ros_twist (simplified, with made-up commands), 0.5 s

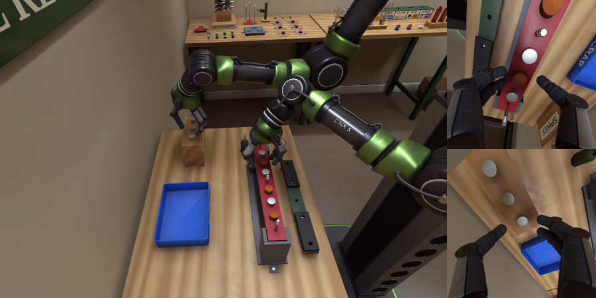R 637 -202 159, 0 0 -100, -92 40 0, 50, tips 0 -34 145, 12 33 146, -12 33 147. L 407 -52 139, 0 0 -100, 96 28 0, 50, tips 0 34 145, 12 -33 146, -12 -33 146. Base. Camera 513 455 684, 2 -72 -69, -100 1 -3

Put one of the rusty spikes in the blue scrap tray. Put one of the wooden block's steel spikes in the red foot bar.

right_twist: {linear: {x: 0.004, y: 0.005, z: -0.055}, angular: {x: 0.00, y: 0.00, z: 0.00}}
right_gripper: {position: 0.036}
right_thumb: {thumb_x: 0.000, thumb_y: 0.004, thumb_z: 0.000}
right_index: {index_x: 0.000, index_y: -0.007, index_z: 0.000}
right_middle: {middle_x: 0.000, middle_y: -0.004, middle_z: 0.000}
left_twist: {linear: {x: 0.000, y: -0.001, z: 0.001}, angular: {x: 0.00, y: 0.00, z: -0.01}}
left_gripper: {position: 0.033}
left_thumb: {thumb_x: 0.000, thumb_y: -0.010, thumb_z: 0.000}
left_index: {index_x: 0.000, index_y: 0.010, index_z: 0.000}
left_middle: {middle_x: 0.000, middle_y: 0.010, middle_z: 0.000}
cmd_vel: {linear: {x: 0.000, y: 0.000}, angular: {z: 0.000}}
